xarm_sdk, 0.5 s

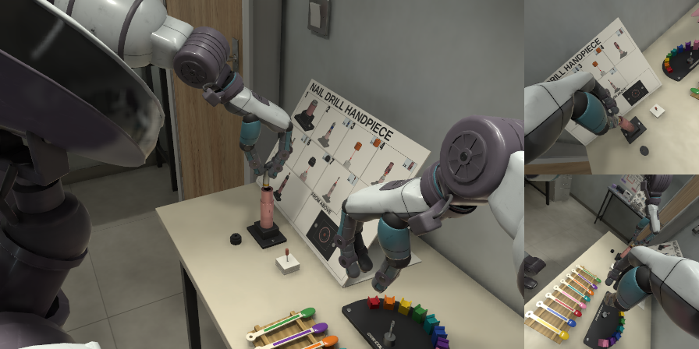R 543 -64 196, 1 -1 -100, 0 100 -1, 17, tips 21 39 153, 34 77 155, 9 77 154. L 605 285 175, -1 0 -100, -94 34 1, 3, tips 21 -45 152, 33 -69 155, 8 -67 154. Camera 155 -376 628, 48 72 -51, 84 -55 1
right.set_servo_cartesian([543.2, -64.3, 196.3, -179.7, 0.4, -179.8])
right.set_gripper_position(123)
right.move_thumb(21.3, 39.4, 153.3)
right.move_index(33.9, 76.8, 154.5)
right.move_middle(8.6, 77.2, 154.4)
left.set_servo_cartesian([605.3, 285.2, 175.1, 179.4, -0.3, -109.9])
left.set_gripper_position(18)
left.move_thumb(21.5, -44.8, 152.5)
left.move_index(33.5, -69.0, 154.8)
left.move_middle(8.4, -66.5, 154.1)

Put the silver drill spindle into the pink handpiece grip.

right.set_servo_cartesian([543.1, -64.5, 196.3, -179.7, 0.4, -179.8])
right.set_gripper_position(124)
right.move_thumb(21.4, 39.2, 153.3)
right.move_index(33.9, 77.6, 154.6)
right.move_middle(8.6, 77.6, 154.4)
left.set_servo_cartesian([607.8, 286.2, 162.2, 180.1, 0.6, -109.9])
left.set_gripper_position(0)
left.move_thumb(21.7, -48.0, 151.7)
left.move_index(32.9, -66.7, 154.2)
left.move_middle(8.3, -64.8, 153.0)
